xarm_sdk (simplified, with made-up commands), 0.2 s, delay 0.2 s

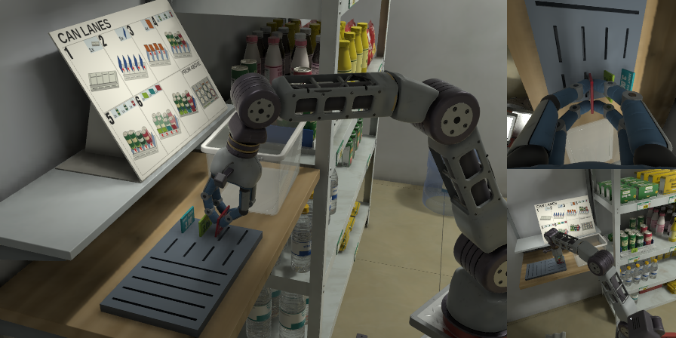R 835 -312 61, 13 -24 -96, 45 -85 27, 0, tips 18 -7 146, 18 8 146, -18 7 145, -18 -8 146. Base. Camera 1387 407 600, -59 -68 -44, -75 66 -1
arm.set_servo_cartesian([834.5, -312.3, 61.4, 164.2, 0.2, 28.1])
arm.set_gripper_position(0)
arm.move_thumb(18.4, -7.2, 146.4)
arm.move_index(18.4, 7.8, 146.1)
arm.move_middle(-18.4, 7.5, 145.4)
arm.move_ring(-18.4, -7.6, 145.9)
base.move(0.0, 0.0, 0.0)

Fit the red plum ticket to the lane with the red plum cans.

arm.set_servo_cartesian([834.7, -312.4, 67.0, 164.1, 0.2, 28.1])
arm.move_thumb(18.4, 3.2, 141.6)
arm.move_index(18.4, -6.6, 139.3)
arm.move_middle(-18.4, -6.0, 139.2)
arm.move_ring(-18.4, 5.6, 139.3)
base.move(-0.1, 0.1, 0.0)
